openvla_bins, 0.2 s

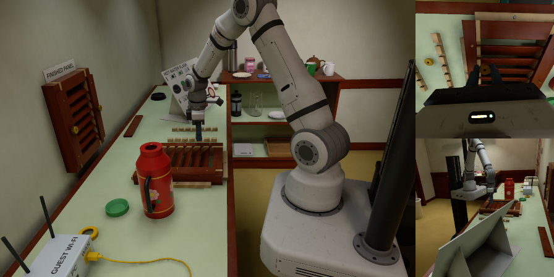R -36 -10 1153, 3 89 45, 5 44 -89, 25. Base. Camera 1401, -3 -90 -44

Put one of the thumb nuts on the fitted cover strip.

119 136 109 128 102 115 0 128 128 128
